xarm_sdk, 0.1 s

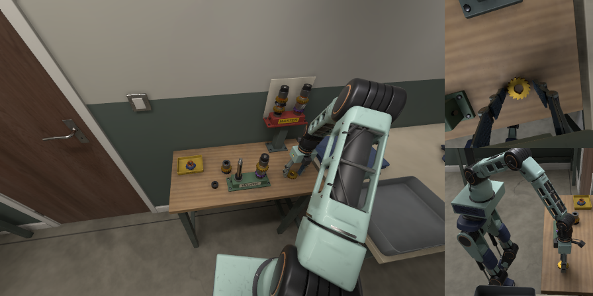R 544 -187 23, 0 0 -100, 24 -97 0, 73. Base. Camera 0 142 750, 69 6 -72, 9 -100 0
arm.set_servo_cartesian([544.0, -186.9, 22.7, 179.9, 0.2, 13.6])
arm.set_gripper_position(447)
base.move(0.0, 0.0, 0.0)

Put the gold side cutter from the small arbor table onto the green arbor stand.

arm.set_gripper_position(200)
base.move(-0.1, -0.1, 0.0)
